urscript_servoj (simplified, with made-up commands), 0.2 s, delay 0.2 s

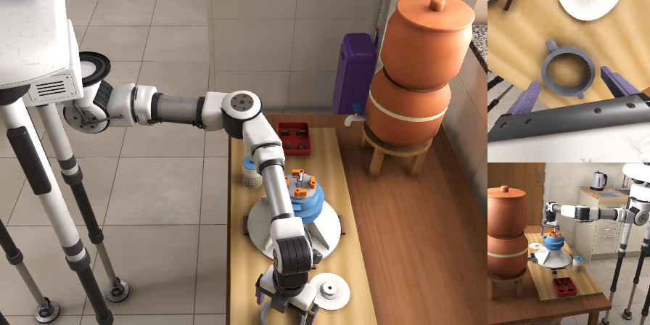R joints 17 92 101 80 86 80 -138, 567 -494 66, -1 1 -100, 67 -75 -1, 110. Torso joints 626. Camera 325 -967 1078, 20 67 -72, 96 -29 1
servoj([0.2973, 1.5993, 1.7555, 1.3952, 1.5001, 1.3988, -2.4130])
rq_move(0)
set_torso([0.626])

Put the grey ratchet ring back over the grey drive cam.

servoj([0.3001, 1.5766, 1.7745, 1.3929, 1.5202, 1.3744, -2.4172])
